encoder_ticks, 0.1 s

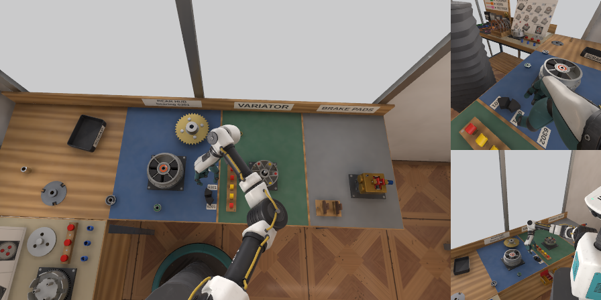R joints 7 58 78 104 -100 -52, 308 -435 58, -45 29 -85, 53 85 0, 26, tips 15 18 124, 15 75 126, 6 43 74, -10 40 66, -21 40 59. Torso joints 450. Base. Camera 112 -332 1074, 23 -23 -95, -70 -72 1
2133,2711,2938,3235,906,1460,26,15,18,124,15,75,126,6,43,74,-10,40,66,-21,40,59,450,0,0,2048

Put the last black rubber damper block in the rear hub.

2129,2704,2938,3227,902,1452,26,15,19,124,15,75,125,6,43,74,-10,40,66,-21,39,59,450,0,0,2048
